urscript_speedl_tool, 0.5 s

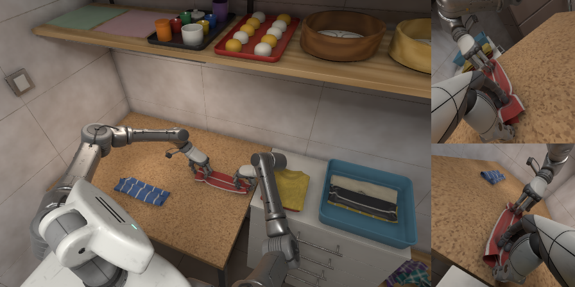R 78 989 731, -4 100 1, -91 -4 41, 37, tips 14 23 134, 26 76 135, 7 76 135, -11 43 71. L -125 989 818, 3 100 -1, -91 4 40, 43, tips 13 -17 135, 26 -76 136, 7 -77 136, -11 -43 72. Base. Camera 1806, -4 69 72, 100 5 0

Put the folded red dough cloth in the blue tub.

speedl(in_tool([-0.001, 0.012, 0.003, -0.05, -0.01, 0.00]), a=5) # right
rq_move(233) # right
set_thumb([0.003, 0.041, -0.008]) # right
set_index([-0.001, -0.021, -0.003]) # right
set_middle([0.000, -0.022, -0.005]) # right
set_ring([0.000, -0.001, -0.010]) # right
speedl(in_tool([-0.001, -0.011, -0.002, 0.05, -0.01, 0.00]), a=5) # left
rq_move(226) # left
set_thumb([0.000, -0.021, -0.009]) # left
set_index([-0.002, 0.024, -0.006]) # left
set_middle([0.000, 0.013, -0.006]) # left
set_ring([0.000, 0.000, -0.006]) # left
set_base([0.000, 0.000, 0.000])
